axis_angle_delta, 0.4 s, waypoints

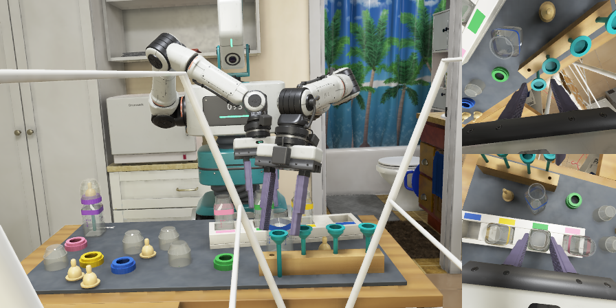R 470 72 961, 34 3 -94, 10 -100 0, 49. L 687 98 976, 29 -18 -94, 50 86 0, 57. Base. Camera 1524 50 1285, -98 -5 -18, -4 100 -5

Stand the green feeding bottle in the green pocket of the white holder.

right position: 0.0 -0.1 -0.6; gripper: 4.5
left position: 0.0 0.0 -0.5; rotation: -0.13 -0.79 -0.61 0.1
